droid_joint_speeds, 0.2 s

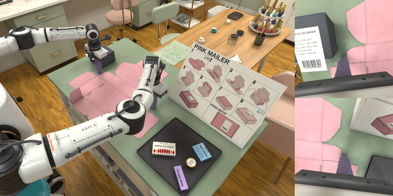R joints 80 18 -87 49 81 -86 32, 610 -190 12, 0 -5 -100, -1 -100 5, 0. L joints 80 21 -87 50 81 -85 29, 611 219 12, 0 5 -100, 0 -100 -5, 0. Torso joints 388. Base. Camera 107 -594 776, 51 45 -74, 66 -75 0

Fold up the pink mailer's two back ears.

[0.00, -0.04, 0.00, -0.02, -0.01, -0.01, 0.02, 1.00, 0.00, -0.04, 0.01, -0.01, -0.01, -0.01, 0.03, 1.00, 0.000, 0.000, 0.000, 0.00]
